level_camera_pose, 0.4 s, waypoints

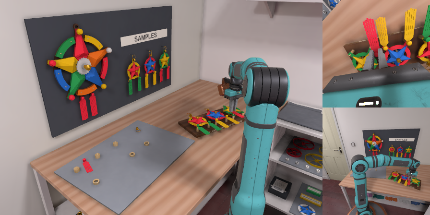R 393 614 1230, -1 100 0, -86 -1 -50, 12. Camera 708, 0 44 90, 100 1 0
R598653557499600500414499450012

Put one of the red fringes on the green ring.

R603657561500600500414500450009
